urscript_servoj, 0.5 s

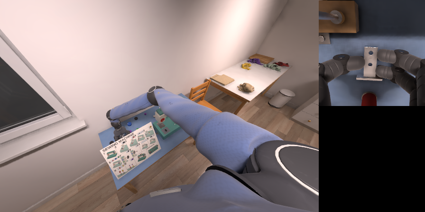R joints 72 -2 -118 61 -58 -4 54, 758 132 745, -1 0 -100, -21 98 0, 18, tips 0 -23 159, 15 17 160, -15 17 160. Torso joints 926. Base. Head -20 45. Camera 135 -30 1744, 66 -24 -71, -34 -94 0
servoj([1.2479, -0.0263, -2.0606, 1.0671, -1.0078, -0.0668, 0.9439])
rq_move(225)
set_thumb([0.000, -0.023, 0.159])
set_index([0.015, 0.017, 0.160])
set_middle([-0.015, 0.017, 0.160])
set_torso([0.926])
set_base([0.000, 0.000, 0.0000])
set_head([-0.3494, 0.7844])

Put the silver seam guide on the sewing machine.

servoj([1.2603, -0.0259, -2.0714, 1.0798, -1.0038, -0.0576, 0.9573])
rq_move(254)
set_thumb([0.000, -0.018, 0.158])
set_index([0.015, 0.015, 0.159])
set_middle([-0.015, 0.015, 0.159])
